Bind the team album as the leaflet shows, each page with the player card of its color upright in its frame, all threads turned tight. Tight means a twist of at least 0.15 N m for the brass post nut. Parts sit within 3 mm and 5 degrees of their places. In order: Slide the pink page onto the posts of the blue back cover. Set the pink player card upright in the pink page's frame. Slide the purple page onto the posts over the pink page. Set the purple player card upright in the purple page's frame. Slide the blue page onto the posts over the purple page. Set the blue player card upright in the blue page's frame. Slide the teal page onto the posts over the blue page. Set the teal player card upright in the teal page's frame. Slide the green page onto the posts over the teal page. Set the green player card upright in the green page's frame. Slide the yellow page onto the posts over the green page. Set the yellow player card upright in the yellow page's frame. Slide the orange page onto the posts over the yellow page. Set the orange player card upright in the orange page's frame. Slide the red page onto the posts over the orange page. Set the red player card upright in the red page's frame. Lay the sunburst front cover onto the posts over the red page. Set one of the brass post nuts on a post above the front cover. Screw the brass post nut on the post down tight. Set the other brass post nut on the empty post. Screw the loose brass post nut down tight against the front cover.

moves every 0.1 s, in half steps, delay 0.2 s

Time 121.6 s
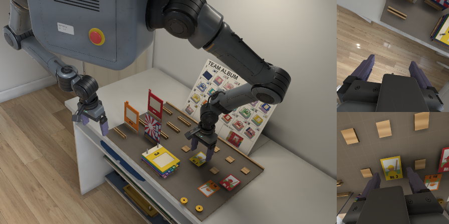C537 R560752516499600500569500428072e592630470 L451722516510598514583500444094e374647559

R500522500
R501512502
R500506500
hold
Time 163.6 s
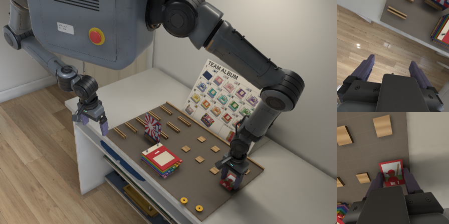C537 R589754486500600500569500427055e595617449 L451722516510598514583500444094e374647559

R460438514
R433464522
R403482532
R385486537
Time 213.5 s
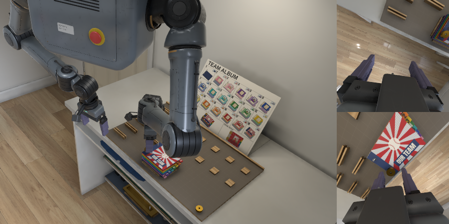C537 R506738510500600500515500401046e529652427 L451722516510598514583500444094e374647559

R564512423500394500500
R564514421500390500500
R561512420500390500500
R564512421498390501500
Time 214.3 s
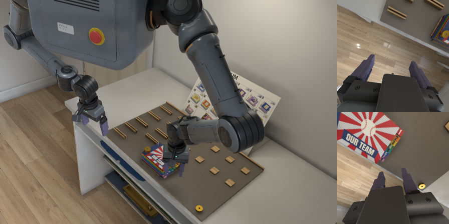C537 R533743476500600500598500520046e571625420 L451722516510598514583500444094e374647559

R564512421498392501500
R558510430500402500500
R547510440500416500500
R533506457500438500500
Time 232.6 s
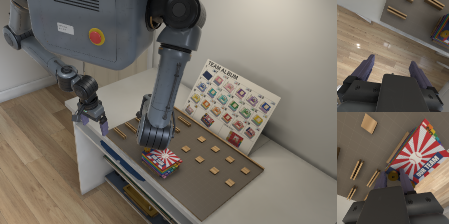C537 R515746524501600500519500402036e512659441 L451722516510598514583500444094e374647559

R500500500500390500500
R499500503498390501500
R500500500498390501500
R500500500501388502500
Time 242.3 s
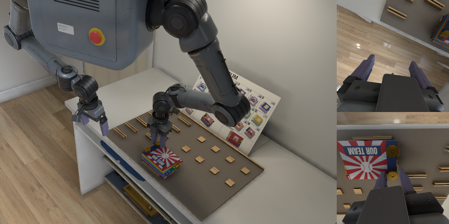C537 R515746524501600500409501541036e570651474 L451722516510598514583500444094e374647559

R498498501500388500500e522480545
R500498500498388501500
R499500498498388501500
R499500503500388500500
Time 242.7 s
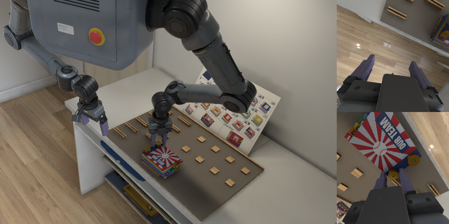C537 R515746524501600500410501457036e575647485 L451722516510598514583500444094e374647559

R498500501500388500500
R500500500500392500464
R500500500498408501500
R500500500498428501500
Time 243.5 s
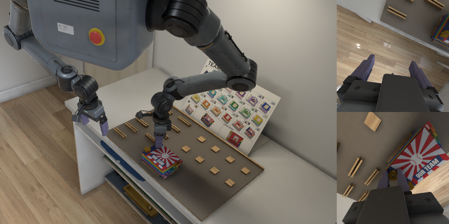C537 R515746524500600500506500400024e578639500 L451722516510598514583500444094e374647559

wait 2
R501500502500528500500
R501500502500560500500
R499500503502584499500
R499500503502602499500e491524450
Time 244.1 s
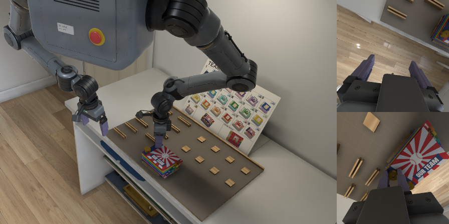C537 R515746524500600500491500400024e578641498 L451722516510598514583500444094e374647559

R499500503500608500500
R501500502503610501500
R501500502502610499500
R501500502500610500500
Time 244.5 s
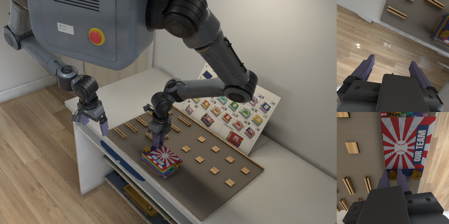C537 R514746524500600500424500435024e576646487 L451722516510598514583500444094e374647559

R501500504500610500500
R501500504502610499500e474524446
R501500504502610499500
R501500504500610500500
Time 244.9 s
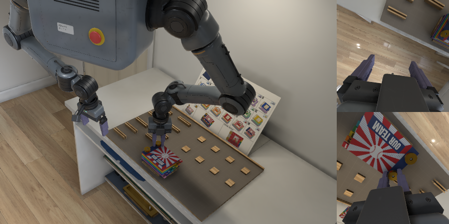C537 R514746524500600500401500513024e571651476 L451722516510598514583500444094e374647559

R501500504500610500500
R501500504502610499500
R501500504502610499500
R503500503500610500500
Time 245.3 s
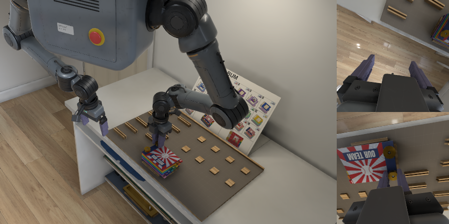C537 R514746524500600500444500583024e563655464 L451722516510598514583500444094e374647559

R503500503500610500500e442512441
R503500501502608499500
R503500501502608499500
R503500501500610500500
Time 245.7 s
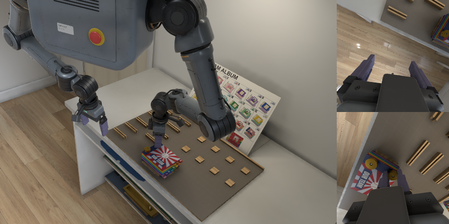C537 R514746524500600500526500597024e551658452 L451722516510598514583500444094e374647559

R503500501500610500500
R503500501502608499500
R503500501502610499500
R503500501500606500500
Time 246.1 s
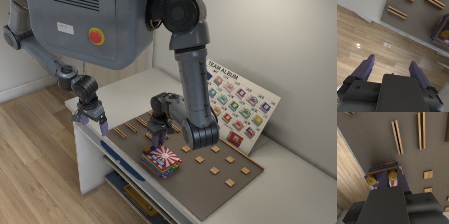C537 R514746524500600500589500545024e538659444 L451722516510598514583500444094e374647559

R503500501500590500500
R503500501502570499500
R503500501502538499500
hold
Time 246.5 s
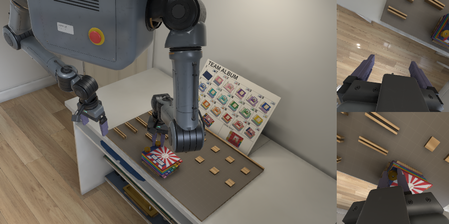C537 R514746524500600500596500473024e529659441 L451722516510598514583500444094e374647559

R503500501500500500500
hold
hold
R503500501500526500500
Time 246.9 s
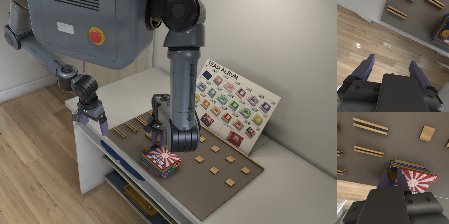C537 R514746524500600500593500462024e528659441 L451722516510598514583500444094e374647559

R503500501500554500500
R503500501502562499500
R503500501502562499500
R503500501500564500500
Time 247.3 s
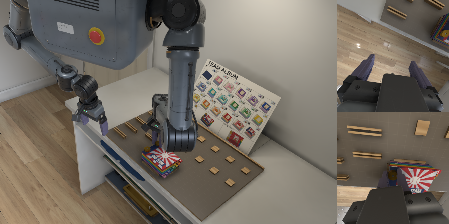C537 R514746524500600500579500439024e524659440 L451722516510598514583500444094e374647559

R503500501500564500500
R501500502502564499500
R501500502502564499500
R501500502500564500500
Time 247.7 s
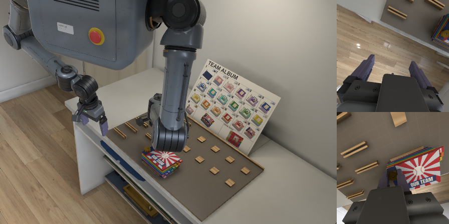C537 R514746524500600500541500409024e516659441 L451722516510598514583500444094e374647559

R501500502500564500500
R501500502502564499500e460498507
R501500502503564501500
R501500502503566501500
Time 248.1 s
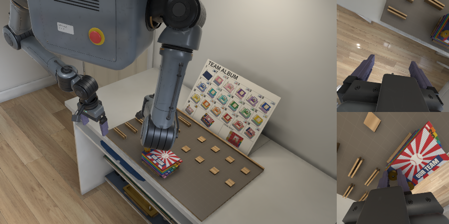C537 R514746524501600500492500400024e508659443 L451722516510598514583500444094e374647559

R501500502500564500500
R501500502500486500500
hold
hold
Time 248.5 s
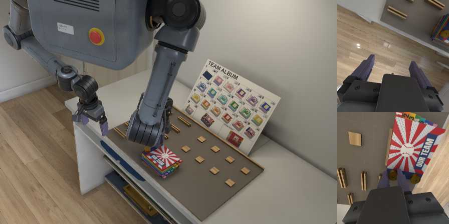C537 R514746524500600500453500412024e502658445 L451722516510598514583500444094e374647559

hold
hold
R501500502500508500500
R501500502500520500500
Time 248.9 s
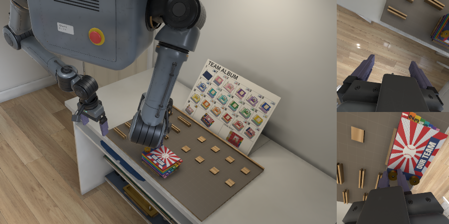C537 R514746524500600500467500406024e503658444 L451722516510598514583500444094e374647559

R500500500500526500500
R500500500500524500500
R501500502500516500500
hold
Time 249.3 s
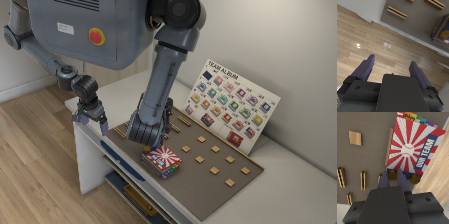C537 R514746524500600500455500411024e500658445 L451722516510598514583500444094e374647559

hold
R501500502500504500522
hold
hold
hold
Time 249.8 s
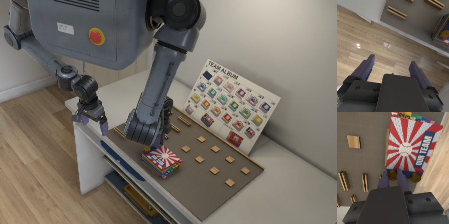C537 R514746524500600500451500413024e499658446 L451722516510598514583500444094e374647559

hold
hold
R499500498
hold
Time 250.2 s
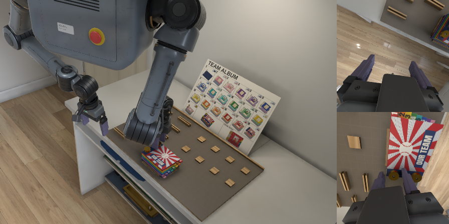C537 R515746524500600500450500413046e499658446 L451722516510598514583500444094e374647559

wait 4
R499502498
hold
hold
hold
R501480502
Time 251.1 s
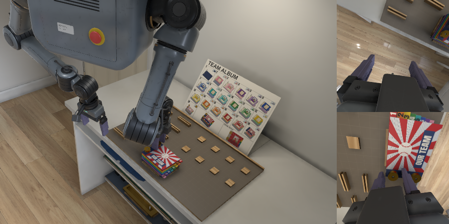C537 R514746524500600500450500413046e499657446 L451722516510598514583500444094e374647559

R500460500502498499500
R502454495502492499500e551504476
R501458487500482500540e563504473
R502464478498468501540e563498469
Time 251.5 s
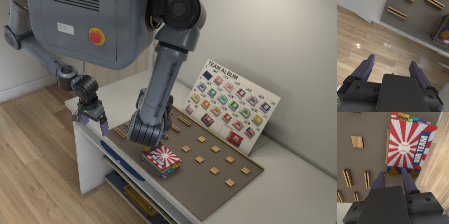C537 R514739523500600501452501412046e505658442 L451722516510598514583500444094e374647559

R501468470498456501540e558488462
R502468463500444500540e560482455
R501464459500438500540e561478452
R501462459500436500534e559472453
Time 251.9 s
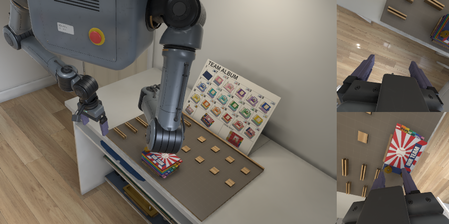C537 R515732517500600500483500401060e519656434 L451722516510598514583500444094e374647559

R501462459500434500500e555468455
R502464456500434500500e552466458
R503464458500438500500e548464459
R501468463500444500500
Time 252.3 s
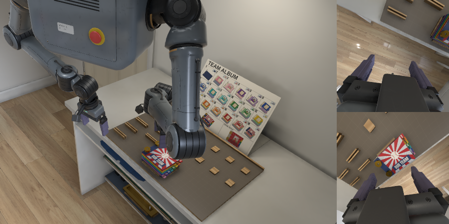C537 R515723508500600501533500406094e533649424 L451722516510598514583500444094e374647559

R501472470500452500500
R500480478498466501500
R501488487498480501500
R500496496500492500500
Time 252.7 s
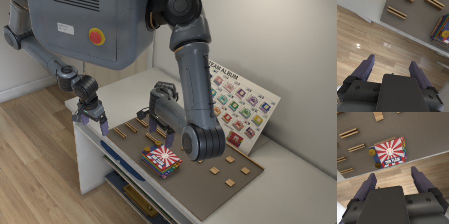C537 R516717501500600500565500424094e541643418 L451722516510598514583500444094e374647559

hold
hold
hold
hold
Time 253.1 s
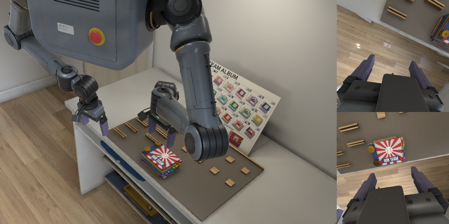C537 R516716500500600500567500426094e541642417 L451722516510598514583500444094e374647559

hold
hold
hold
hold
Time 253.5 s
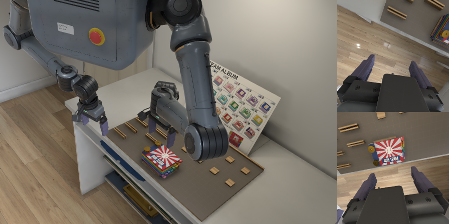C537 R516716500500600500567500426094e541642418 L451722516510598514583500444094e374647559

hold
hold
hold
hold
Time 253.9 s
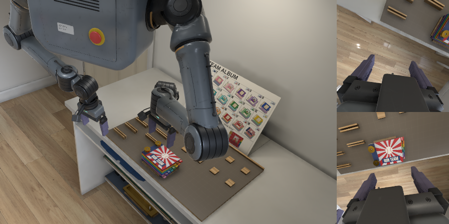C537 R516716500500600500567500426094e541642418 L451722516510598514583500444094e374647559

done
